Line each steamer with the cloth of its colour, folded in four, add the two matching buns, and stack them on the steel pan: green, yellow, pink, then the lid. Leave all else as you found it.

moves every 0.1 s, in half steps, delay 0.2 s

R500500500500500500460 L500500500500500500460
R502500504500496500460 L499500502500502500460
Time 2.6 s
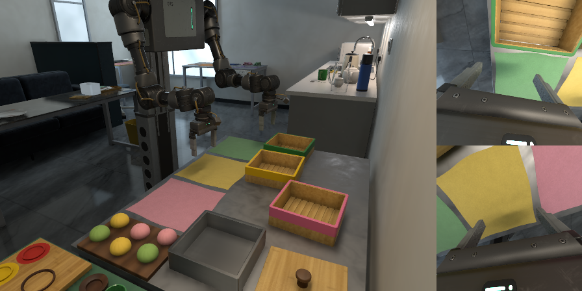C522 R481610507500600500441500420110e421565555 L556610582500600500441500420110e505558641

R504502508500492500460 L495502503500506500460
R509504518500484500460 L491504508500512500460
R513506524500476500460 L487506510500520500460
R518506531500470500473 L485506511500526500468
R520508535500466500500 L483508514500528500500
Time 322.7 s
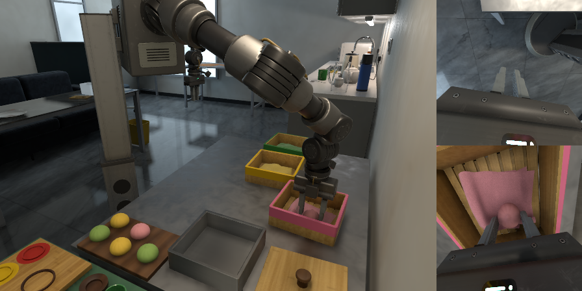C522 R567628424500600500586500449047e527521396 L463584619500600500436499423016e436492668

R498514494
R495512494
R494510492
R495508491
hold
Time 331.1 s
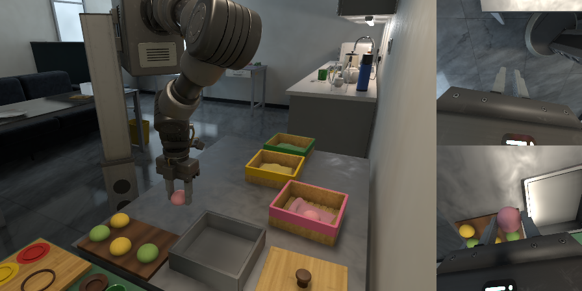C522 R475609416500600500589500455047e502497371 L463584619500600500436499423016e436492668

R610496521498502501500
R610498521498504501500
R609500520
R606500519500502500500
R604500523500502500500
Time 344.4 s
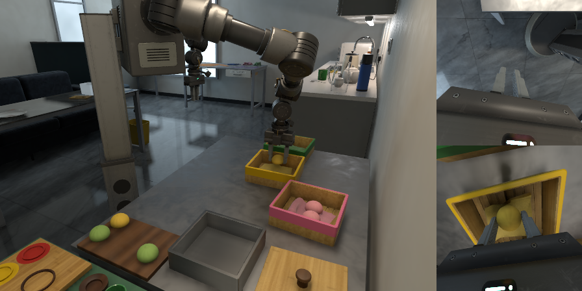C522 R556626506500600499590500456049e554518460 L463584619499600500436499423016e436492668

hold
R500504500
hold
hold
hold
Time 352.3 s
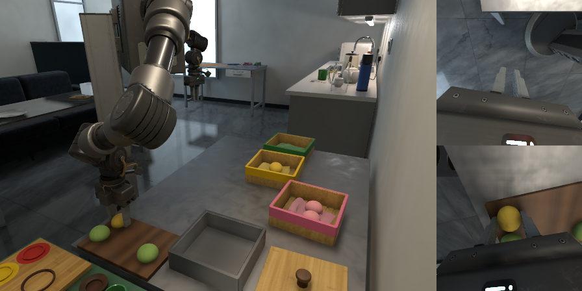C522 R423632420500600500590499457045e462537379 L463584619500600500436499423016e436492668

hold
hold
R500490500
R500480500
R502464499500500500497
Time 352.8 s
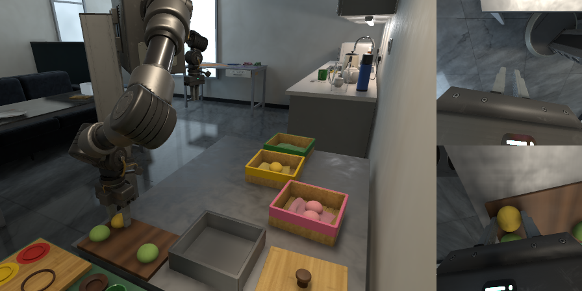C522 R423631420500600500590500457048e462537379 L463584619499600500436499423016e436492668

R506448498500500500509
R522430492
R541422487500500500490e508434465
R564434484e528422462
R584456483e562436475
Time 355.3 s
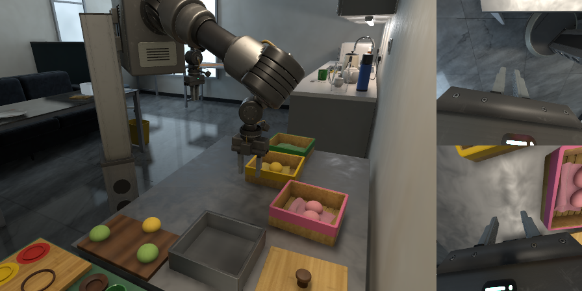C522 R526609458500600500590500456048e530522400 L463584619499600500436499423016e436492668

R563504593e572484601
R562506592e562482599
R559516589e543496591
R558528587e528514588
R541546567e510528569
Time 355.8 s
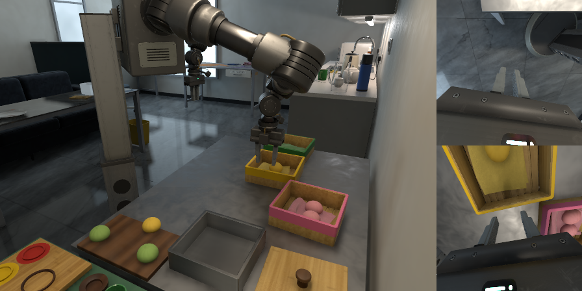C522 R544612484500600500590500456048e547519426 L463584619500600500436499423016e436492668

R524564542e498536548
R511570520e487542529
R503566507e482544512
R498550501
R497534497
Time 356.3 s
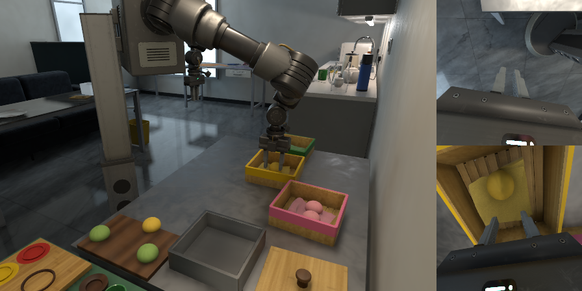C522 R549627493500600500590500457048e547529439 L463584619500600500436499423016e436492668

R499516498
R499506498
hold
R500500500
R500500500500500500520
R500490500
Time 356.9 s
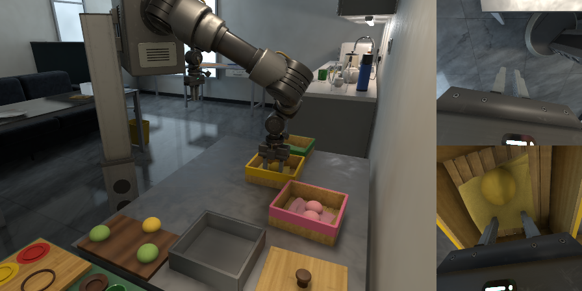C522 R549631493500600500590500457048e545531440 L463584619500600500436499423016e436492668

R500476500
R500454500
R497434497
R490418485
R481410467501500502500e517436458
R469420446e517420448
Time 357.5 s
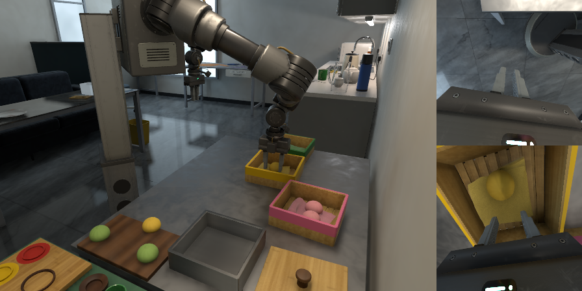C522 R549620493500600500590500457050e548525436 L463584619499600500436499423016e436492668

R457438432500500500500e505432439
R447458422e488458428
R444472419
R443480415
R441484411
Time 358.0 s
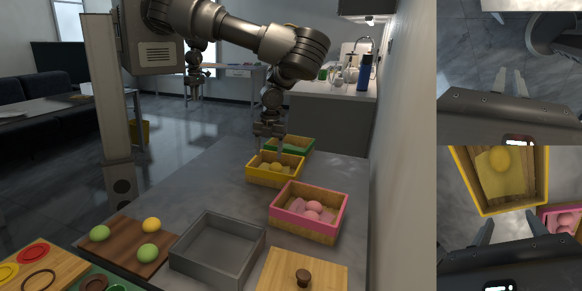C522 R539603476501600501590500457068e547511419 L463584619499600500436499423016e436492668

R437486410
R434488407
R435490408
R437490410
R438490411
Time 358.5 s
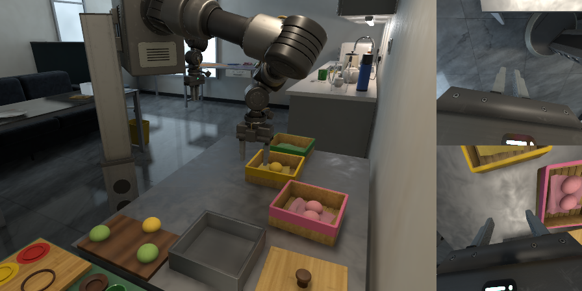C522 R522599452501600500590500457068e532506394 L463584619499600500436499423016e436492668

R436490412
R432490416
R427490420
R421492422
R421494428
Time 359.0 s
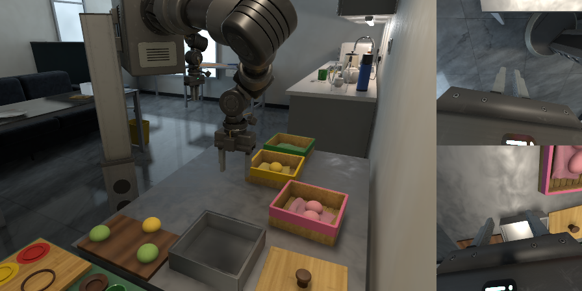C522 R505597429500600500590500457068e508492374 L463584619499600500436499423016e436492668

R419494432e418430469
R419496435
R415498446e453458489
R409500455503500500500e487474497
R413500463e511504504
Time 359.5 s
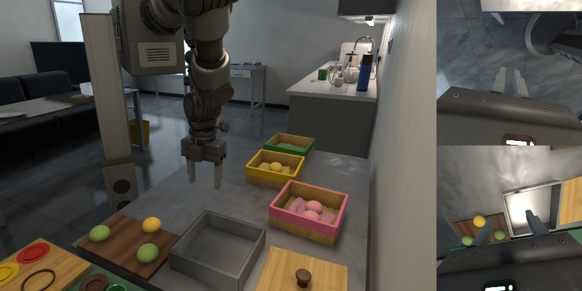C522 R484595410500600500590500456068e490476367 L463584619500600500436499423016e436492668

R423500472e528532506
R441500481499500498500e533546506
R461500488e529546507
R482500494e521532506
hold
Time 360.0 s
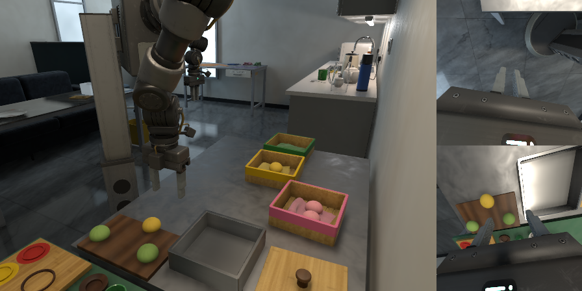C522 R463595402500600500590501457068e495482368 L463584619499600500436499423016e436492668

hold
hold
R497504505
R490508510
R483518517
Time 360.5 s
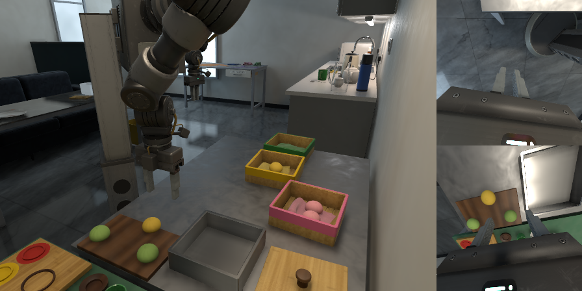C522 R461595402500600500590500457068e497485369 L463584619500600500436499423016e436492668

R476528522
R470540527e502608519
R464548532e484608518
R464552532e471594516
R468556531e467578514
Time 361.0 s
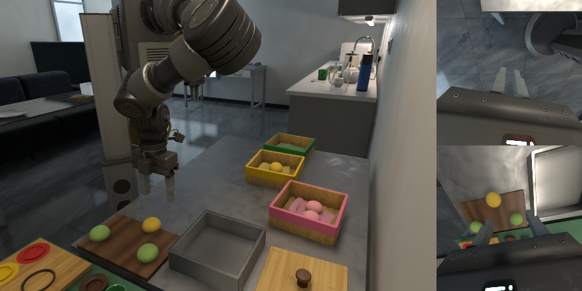C522 R456603408500600501590500457068e499509373 L463584619499600500436499423016e436491668

R474560529e467566514
R477562526e470554514
R487566516498502501500e484542515
R495566507e500536518
R500558503500500500500e507532518
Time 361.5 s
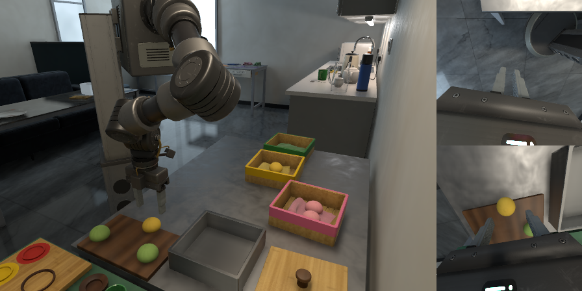C522 R448620415500600500590500456068e491526376 L463584619500600500436499423016e436491668

R500548500
R500534500
R500522500
hold
R500502500
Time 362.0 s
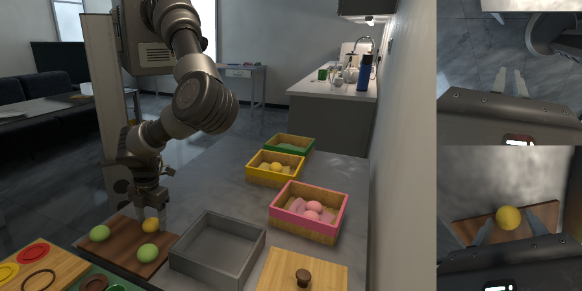C522 R448631415500600500590500456068e492532380 L463584619500600500436499423016e436492668

hold
hold
R500500500500500500497
hold
hold
R500500500500500500497
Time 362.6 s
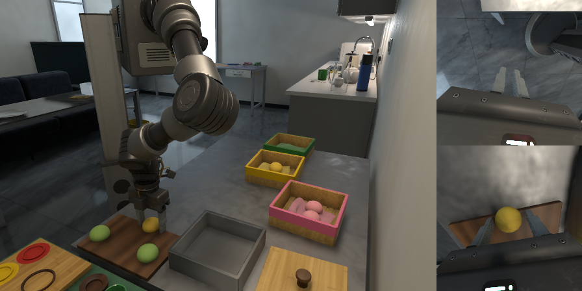C522 R448632415500600500590500456065e492532380 L463584619500600500436499423016e436492668

hold
R500500500500500500497
hold
R500500500500500500497
hold
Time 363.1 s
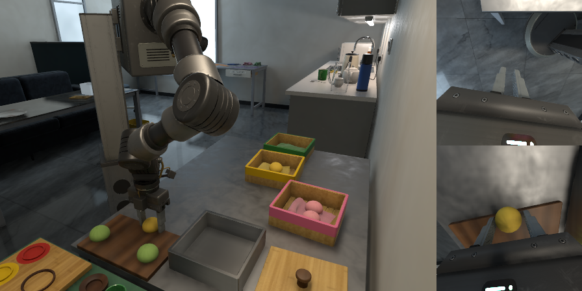C522 R448632415500600500590500456059e492532380 L463584619500600500436499423016e436492668

R500498500500500500497
hold
R499500498500500500497
hold
hold
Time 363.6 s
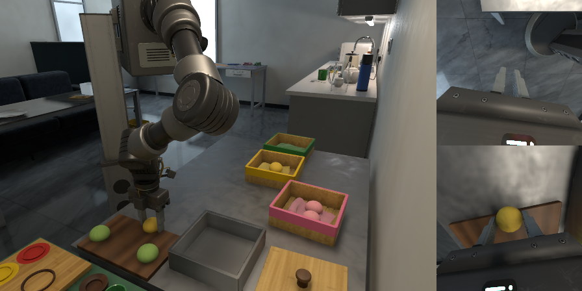C522 R448632415500600500590500456051e492532380 L463584619500600500436499423016e436492668

R500500500500500500497
hold
hold
R500500500500500500497
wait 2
R500492500
R500480500500500500497
R503464500
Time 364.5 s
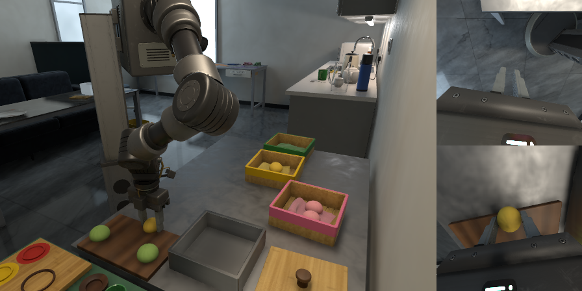C522 R448632415500600500590500456048e492532380 L463584619500600500436499423016e436492668

R506448501
R520432499
R540426498
R565436501500500500497
R586454507
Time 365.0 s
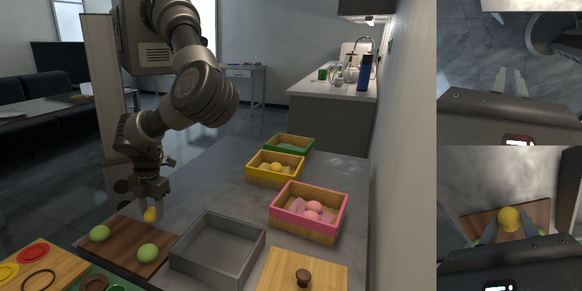C522 R451619415500600500590500456046e494521375 L463584619500600500436499423016e436492668

R600474519
R604486526
R602492533
R597496540
R596498548
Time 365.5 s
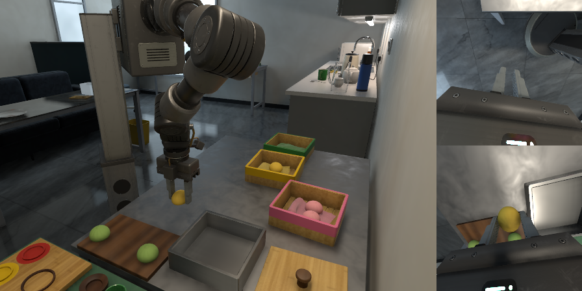C522 R477610421500600500590500456044e504500373 L463584619499600500436499423016e436492668

R594500552
R594502558e564536543
R589502562
R586500567
R581500574
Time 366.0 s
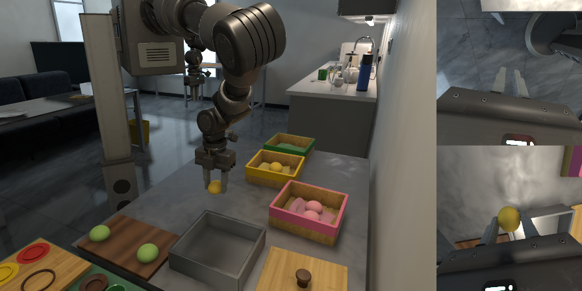C522 R499609433500600500590500456044e517506381 L463584619499600500436499423016e436491668

R577502576
R574502579
R573500580e567518582
R570500583
R567500585
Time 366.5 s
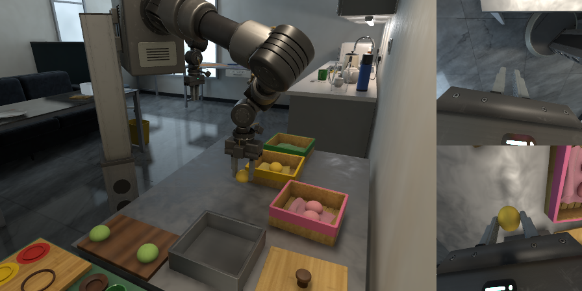C522 R520610453500600500590500456044e535513401 L463584619499600500436499423016e436492668

R564502588500498500500
R562504586
R562508586
R561516587
R557528585e525516588
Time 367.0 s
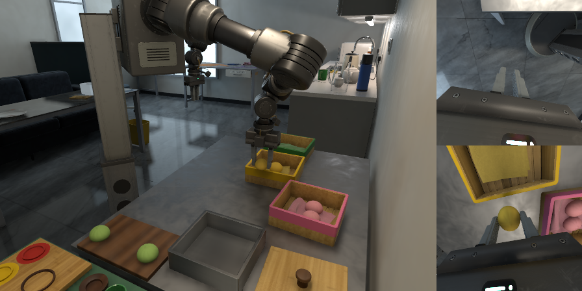C522 R539611478500600500590500457044e547517423 L463584619500600500436499423016e436492668

R541546562e513522570
R523560538
R510566515
R503562503
R500546497
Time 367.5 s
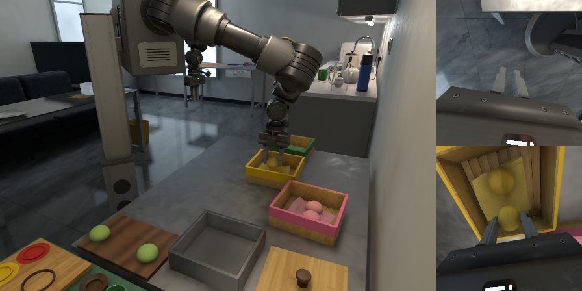C522 R549623493499600500590500457044e549524440 L463584619500600500436499423016e436492668

R499530498
R499514498
R500504500
hold
hold
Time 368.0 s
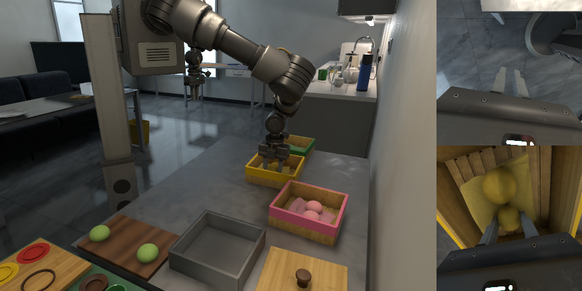C522 R549631493500600500590500457044e547529441 L463584619500600500436499423016e436492668

R499500498
R499502498
hold
R500502500
hold
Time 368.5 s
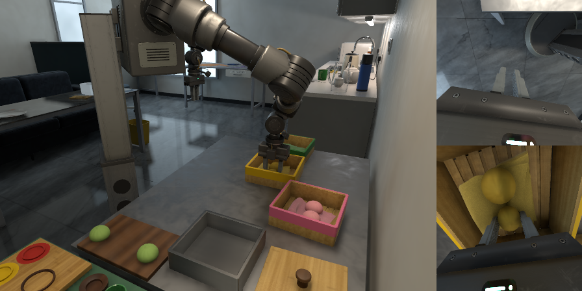C522 R549631493500600500590500457044e547529441 L463584619499600500436499423016e436492668

hold
hold
R499500498500500500519
hold
hold
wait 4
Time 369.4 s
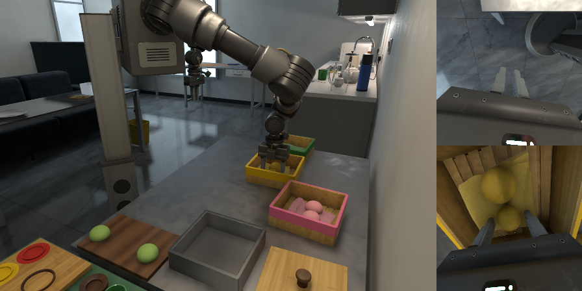C522 R549631492500600500590500457063e547529440 L463584619500600500436499423016e436492668

hold
R500490500500500500503
R500478500
R499460498
R495444494
R485430476502500499500
R475426456e505452439
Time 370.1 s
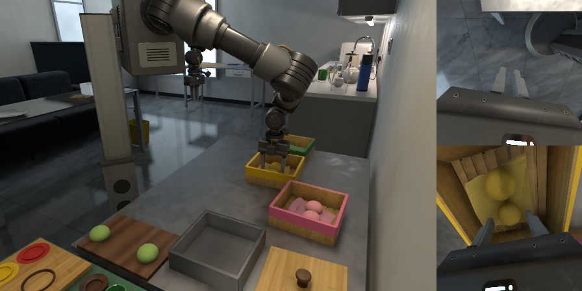C522 R548623492500600500590500457066e548525438 L463584619499600500436499423016e436492668

R464442437504500499500e491460422
R454464424506502498500e475472409
R445482413506502498500e462480399
R441490409506500498500
R442494410507500497500
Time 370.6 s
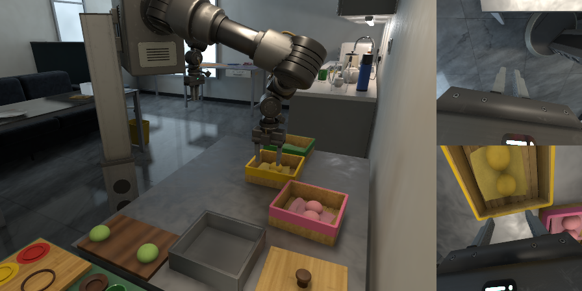C522 R538610475503600504590500456066e544516417 L463584619499600500436499423016e436492668

R440496410507500497500
R439498413506500498500
R439500416506500498500
R437500417509500498500
R436500418509500498500
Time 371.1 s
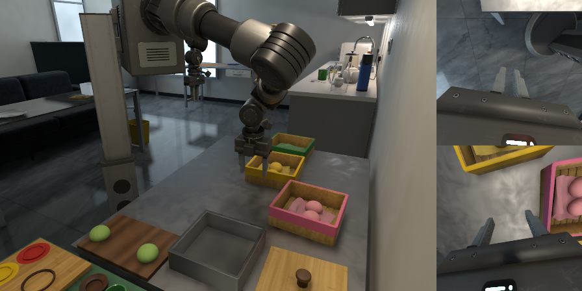C522 R522609452505599510590500456066e526509390 L463584619500600500436499423016e436492668

R436500418507500497500
R436500421507500497500
R434500419507500497500
R433500421507500497500
R428498422507500497500
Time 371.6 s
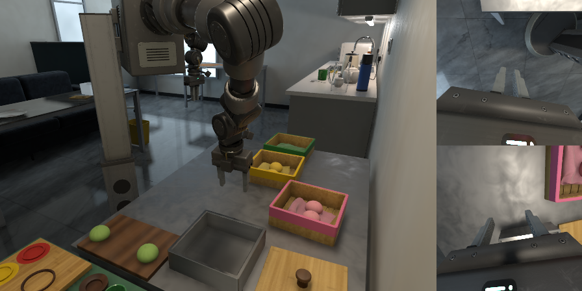C522 R504609428508598517590500456066e507494373 L463584619500600500436499423016e436492668

R427498426507500497500
R428500427506500495500
R426500431506500495500
R422500432507500497500
R419502435507500497500
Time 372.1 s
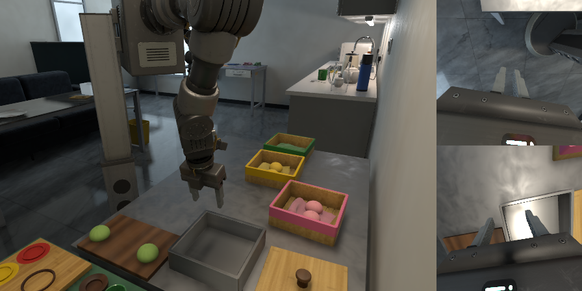C522 R486609410511597522590500456066e500488370 L463584619500600500436499423016e436492668

R415506437507500497500
R412510443507500497500e479564499
R413518447506502495500
R408528451505502496500
R428548466505500496500
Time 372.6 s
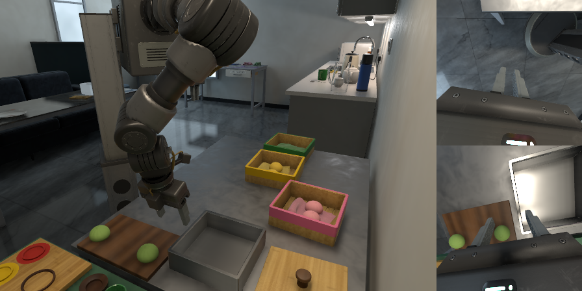C522 R464611394513595529590500456066e496501370 L463584619499600500436499423016e436492668

R454568478
R477574491
R493568498
R500552500
R501532502
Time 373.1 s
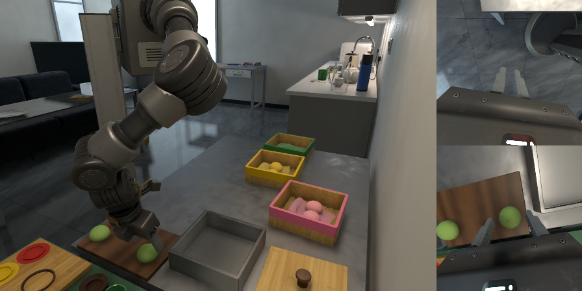C522 R452629388515594531590500456066e486520372 L463584619500600500436499423016e436492668

R500516500
hold
hold
hold
R500500500500500500497
hold
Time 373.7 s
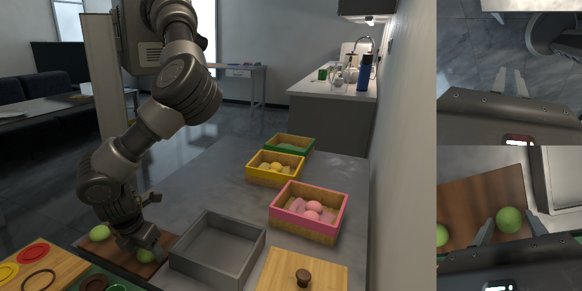C522 R452632388515594531590500456066e485523373 L463584619500600500436499423016e436492668

hold
R500498500500500500497
hold
R500500500500500500497
hold
